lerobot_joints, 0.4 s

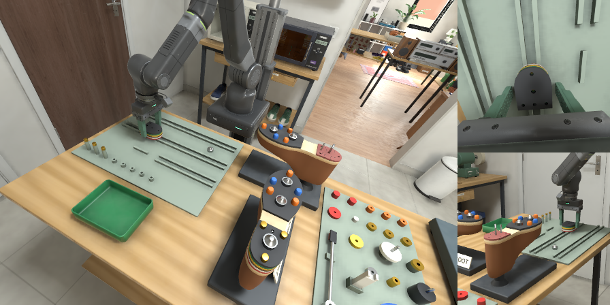R joints 15 40 93 0 47 -106, 494 -187 45, 0 0 -100, 100 2 0, 72. Torso joints 412. Base. Camera 982 286 541, -72 -22 -66, -42 89 15
{"j1.pos": 15.4, "j2.pos": 40.2, "j3.pos": 93.2, "j4.pos": 0.0, "j5.pos": 46.6, "j6.pos": -106.5, "grip.pos": 65, "t1.pos": 412.2, "forward.pos": 0.0, "left.pos": 0.0, "turn_left.pos": 0.0}

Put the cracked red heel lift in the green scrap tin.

{"j1.pos": 13.2, "j2.pos": 33.9, "j3.pos": 92.6, "j4.pos": 0.0, "j5.pos": 53.5, "j6.pos": -104.3, "grip.pos": 65, "t1.pos": 412.2, "forward.pos": 0.0, "left.pos": 0.1, "turn_left.pos": 0.0}
